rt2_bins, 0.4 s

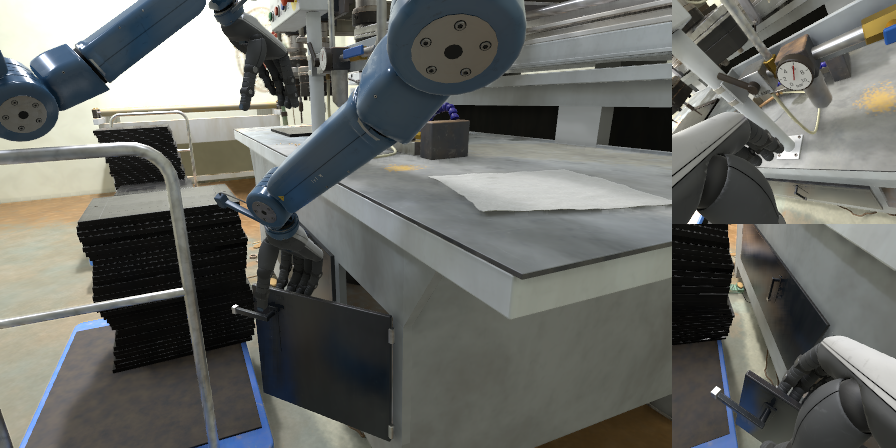R 618 129 567, -19 21 -96, 96 23 -14, 64, tips 21 24 176, 30 110 178, 6 109 178, -18 111 173, -39 113 155. L 793 257 970, 0 0 -100, -100 0 0, 136, tips 21 15 175, 30 -148 177, 6 -149 178, -18 -150 173, -40 -147 146. Camera 35 -461 978, 78 55 -30, 57 -82 -4

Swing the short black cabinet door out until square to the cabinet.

0 95 102 127 124 127 172 135 128 128 128 128 128 128 128 128 128 128 128 128 128 128 128 128 128 128 128 128 128 0 128 128 128 128 128 128 128 128 128 128 128 128 128 128 128
